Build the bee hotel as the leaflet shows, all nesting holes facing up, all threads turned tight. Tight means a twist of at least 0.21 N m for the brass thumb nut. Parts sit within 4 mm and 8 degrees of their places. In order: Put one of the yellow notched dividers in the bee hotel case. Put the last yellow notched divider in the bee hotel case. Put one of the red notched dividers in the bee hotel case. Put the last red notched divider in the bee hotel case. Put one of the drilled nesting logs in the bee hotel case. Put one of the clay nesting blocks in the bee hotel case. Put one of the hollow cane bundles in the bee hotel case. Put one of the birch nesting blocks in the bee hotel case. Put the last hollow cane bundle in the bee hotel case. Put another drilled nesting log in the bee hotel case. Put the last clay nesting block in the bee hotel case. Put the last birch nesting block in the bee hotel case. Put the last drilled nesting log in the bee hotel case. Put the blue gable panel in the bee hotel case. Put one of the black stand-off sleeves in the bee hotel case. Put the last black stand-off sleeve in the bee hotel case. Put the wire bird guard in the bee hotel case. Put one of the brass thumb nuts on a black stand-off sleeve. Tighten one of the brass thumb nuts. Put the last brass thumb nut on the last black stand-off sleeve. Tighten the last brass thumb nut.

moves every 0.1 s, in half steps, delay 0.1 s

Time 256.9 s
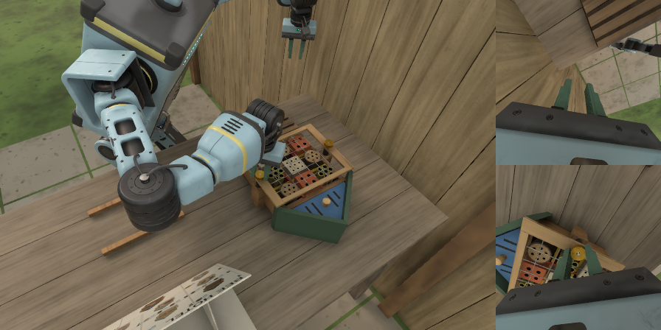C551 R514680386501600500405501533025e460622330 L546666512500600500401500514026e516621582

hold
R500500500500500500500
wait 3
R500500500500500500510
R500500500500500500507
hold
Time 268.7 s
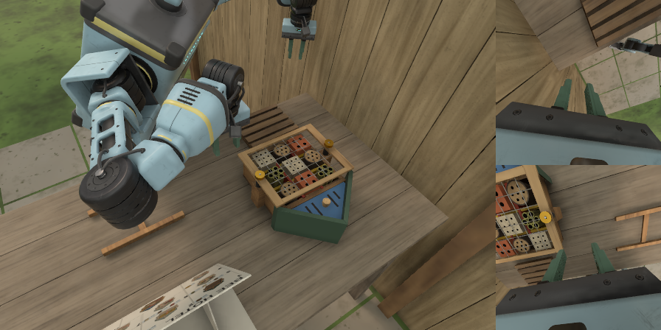C551 R491658391501600500415501448048e450614326 L546666512500600500401500514026e516621582

done
